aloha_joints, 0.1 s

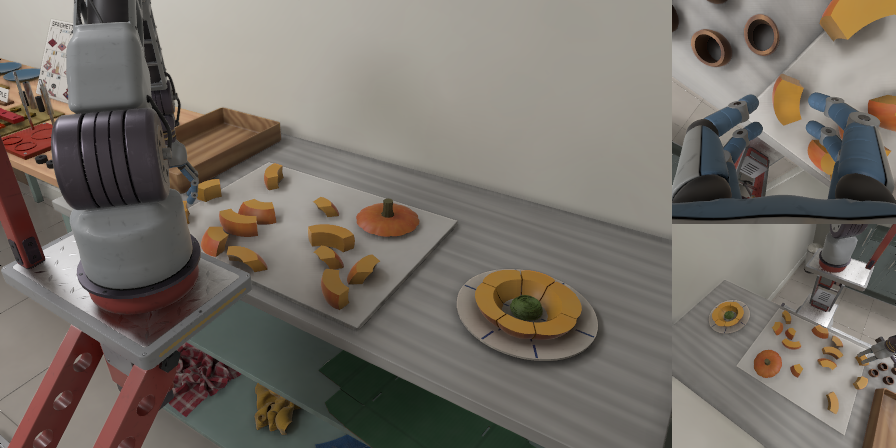R joints -46 52 106 0 22 89, 561 386 79, 0 -1 -100, 74 -68 0, 54, tips 18 -35 146, 18 35 147, -18 35 146, -18 -35 146. Torso joints 552. Base. Camera -193 -627 751, 69 49 -54, 57 -82 -2
[-0.808, 0.903, 1.853, -0.005, 0.391, 1.556, 0.43, 0.018, -0.035, 0.146, 0.018, 0.035, 0.147, -0.018, 0.035, 0.146, -0.018, -0.035, 0.146, 0.552, 0.000, 0.000, 0.000]

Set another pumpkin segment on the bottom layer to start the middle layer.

[-0.803, 0.937, 1.835, -0.004, 0.376, 1.550, 0.44, 0.018, -0.036, 0.146, 0.018, 0.035, 0.147, -0.018, 0.035, 0.146, -0.018, -0.036, 0.146, 0.552, 0.000, 0.000, 0.000]
